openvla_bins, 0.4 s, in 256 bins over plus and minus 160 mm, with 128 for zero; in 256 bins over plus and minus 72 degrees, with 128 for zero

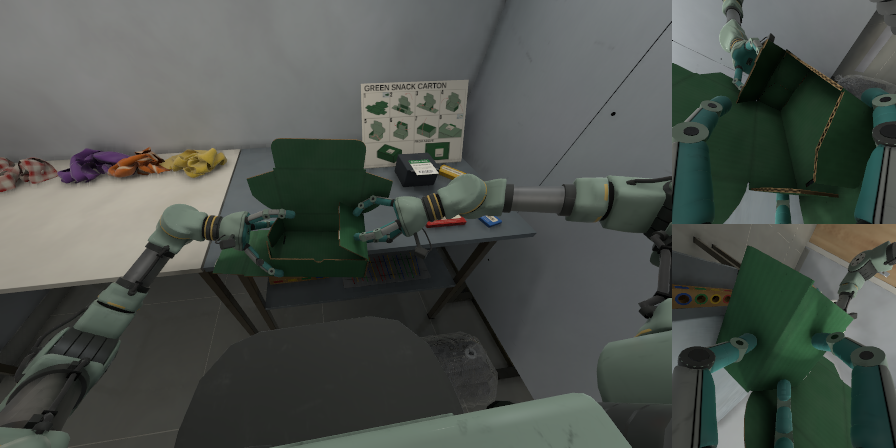R 66 12 553, -89 29 37, -46 -60 -65, 71, tips 0 -43 147, 38 21 146, -37 21 147. L -126 28 564, 97 11 22, -5 97 -25, 142, tips 0 94 139, 63 -36 148, -81 -49 138. Base. Head -8 46. Camera 1303, 0 -69 -72

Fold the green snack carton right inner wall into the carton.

128 128 128 128 128 128 123 128 128 128 128 128 128 128 128 128 128 128 128 128 128 128 255 129 132 127 134 125 126 123 125 126 128 128 128 128 128
